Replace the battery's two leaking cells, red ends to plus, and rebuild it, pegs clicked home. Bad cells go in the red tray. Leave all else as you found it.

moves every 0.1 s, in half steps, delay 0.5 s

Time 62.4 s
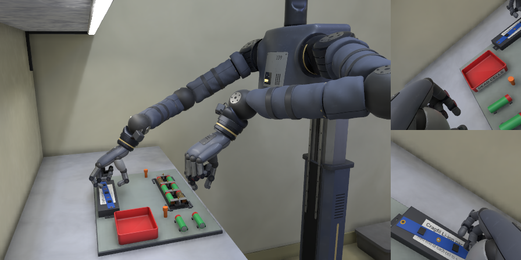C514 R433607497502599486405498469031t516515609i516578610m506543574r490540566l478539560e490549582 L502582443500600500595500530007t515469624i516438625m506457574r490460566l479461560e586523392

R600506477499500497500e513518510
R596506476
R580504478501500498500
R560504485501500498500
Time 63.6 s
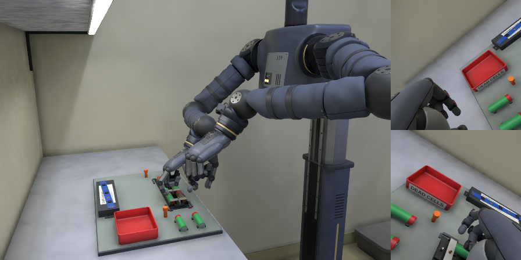C514 R486607486504599483404499471037t515511612i515582613m506543574r490540566l478539560e500563579 L502582443500600500595500530007t515469624i515438625m506457574r490460566l479461560e586523392

R501532498
R501528498
hold
R501506496
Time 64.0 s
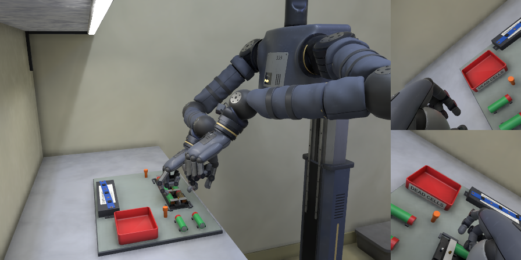C514 R486608486505599483404499470037t515511612i515582613m506543574r490540566l478539560e500563579 L502582443500600500595500530007t515469624i516438625m506457574r490460566l479461560e586523392

hold
Rt501506494i501495494
R501502498
Rt501505496i501496496
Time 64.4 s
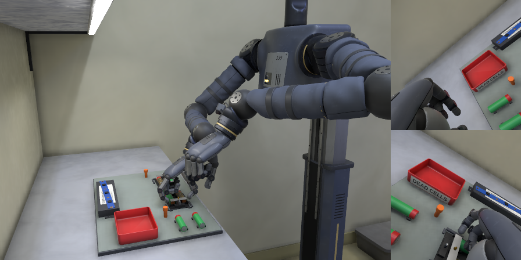C514 R486614486506599484405500470037t515511612i515582613m506543574r490540566l478539560e502564580 L502582443500600500595500530007t515469624i516438625m506457574r490460566l479461560e586523392

Rt500504499i500496499
Rt501505500i501495500
Rt500502500i500499500
Rt500503499i500497499m500500499r500500499l501500499
Rt500504498i500496498m500500497r500500497l501500497
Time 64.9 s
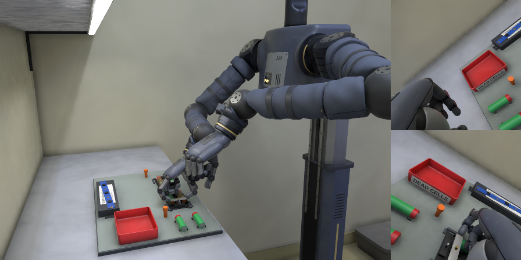C514 R486614486506599484405500470029t516517607i516577608m506543574r490540566l478539560e502565579 L502582443500600500595500530007t515469624i516438625m506457574r490460566l479461560e586523392

Rt500504499
Rt500504499i501495499m500500497r500500497l501500497
Rm500500497r500500497l500500498
Rm500500497l500500498
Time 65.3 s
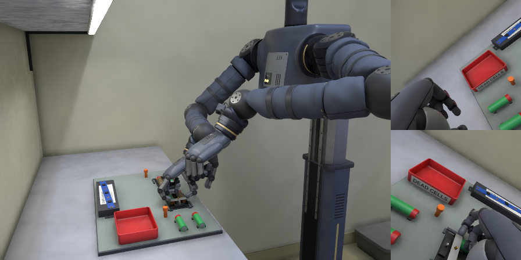C514 R486613486506599484405500470028t516518607i516577608m506543574r490540566l478539560e502565580 L502582443500600500595500530007t515469624i516438625m506457574r490460566l479461560e586523392

Rm500500497r500500497l500500498
R501500498
R501496498m500500497r500501498l500501498
R499490497e490488524
